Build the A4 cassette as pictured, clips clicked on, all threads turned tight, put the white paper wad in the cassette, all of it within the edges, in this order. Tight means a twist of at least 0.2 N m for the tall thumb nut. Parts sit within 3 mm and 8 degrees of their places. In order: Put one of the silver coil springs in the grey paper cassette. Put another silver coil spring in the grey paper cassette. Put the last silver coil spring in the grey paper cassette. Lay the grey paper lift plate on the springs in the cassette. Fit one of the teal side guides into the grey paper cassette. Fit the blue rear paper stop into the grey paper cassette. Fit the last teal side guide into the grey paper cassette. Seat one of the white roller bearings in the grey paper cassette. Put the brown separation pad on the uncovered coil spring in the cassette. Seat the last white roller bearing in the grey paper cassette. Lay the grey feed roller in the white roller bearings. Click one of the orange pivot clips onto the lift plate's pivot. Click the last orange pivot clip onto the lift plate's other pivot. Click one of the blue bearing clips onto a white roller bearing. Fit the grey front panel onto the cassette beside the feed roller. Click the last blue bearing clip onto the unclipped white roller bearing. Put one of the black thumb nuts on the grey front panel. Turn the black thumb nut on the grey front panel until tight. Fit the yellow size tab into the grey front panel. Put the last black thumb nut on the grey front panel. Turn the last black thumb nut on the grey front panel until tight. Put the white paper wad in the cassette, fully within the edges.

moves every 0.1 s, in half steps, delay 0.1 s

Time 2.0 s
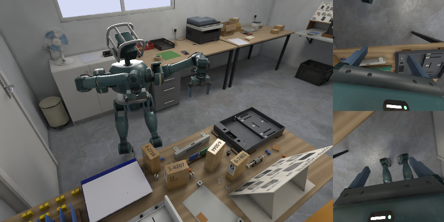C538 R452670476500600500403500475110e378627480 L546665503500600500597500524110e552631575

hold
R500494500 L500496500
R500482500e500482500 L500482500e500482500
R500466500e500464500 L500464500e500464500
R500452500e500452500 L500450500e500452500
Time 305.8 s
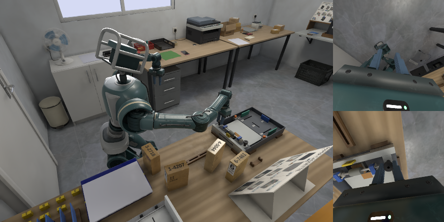C538 R583705484500600500453500588023e537652425 L475681571500600500592500461035e412642609

hold
hold
R500500500500504500510 L514500488497494502500
R500496500500504500508 L534498474491486505500
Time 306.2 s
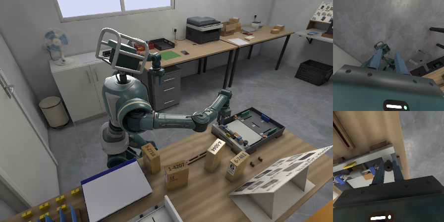C538 R583705484500600500457500590023e537652425 L475681571500600500592500461035e412642609

R500480500500502500500 L558494456485474511500
R496462497500498500500 L575490442483466514500
R480442481500496500500 L585488432482462517500
R460434458500494500500 L589488430480460518500
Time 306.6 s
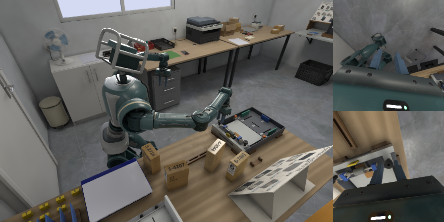C538 R582700484500600500457500590031e537651424 L488680561492599489598505480035e428639609

R434442431500492500500 L591486429481460520500e608482472
R412458412500490500500 L590486431482460521500e603480463
R399468401499490503500 L592486430483460523500
R398468399499490503500 L589484430484462525500
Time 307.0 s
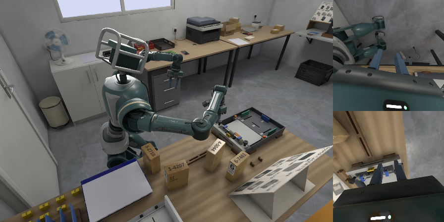C538 R568689469501600501452500588031e535647405 L507677547483594472598520507035e452636604

R399468401499490503500 L589484430485464527500
R399468401499490503500 L590486431486464528500
R399468401499488503500 L590486431487464530500e587500426
R399468401499488503500 L588484432490464531500e582500417
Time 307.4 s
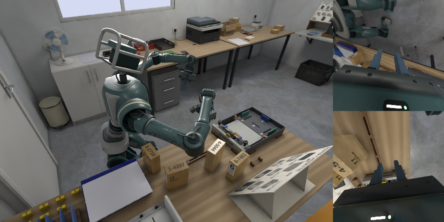C538 R547683448501600500446500584031e524646381 L526674532473586457586542529035e472635592

R402468403499488503500 L586484433490466531500e579504408
R407472408499490503500 L582486438490470531500e571508398
R425476427499492503500 L567490451493476524500
R449484450499494503500 L544492468495484516500
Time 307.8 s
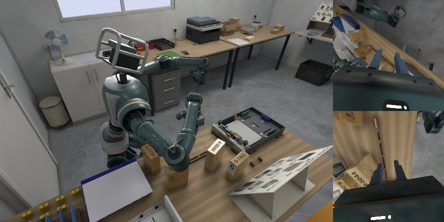C538 R528676428501600500439500580031e506644362 L544671519465576444566562543035e489636572

R473492476 L524496486498492508500
R491498491
hold
hold
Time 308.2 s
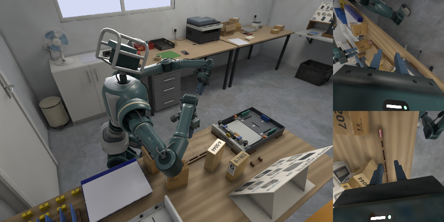C538 R523675424500600500438500578031e498644357 L548670516464573442560566546035e494637562

hold
B500500494
B499500485
B499500473
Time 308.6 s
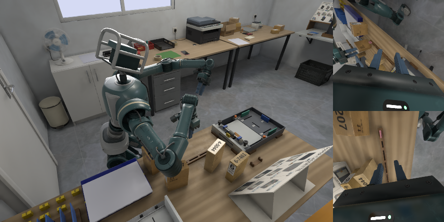C538 R522675422500600500439500579031e496644355 L549670514463573442561566544035e496637561

B498499462
B498499451
L499500498 B498499442
B498500434
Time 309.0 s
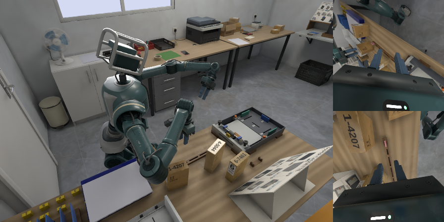C538 R515675412500600500448500586031e485644349 L552670500457573447565566537035e503637554

B497500428
B496499423
B496499420
B497499418
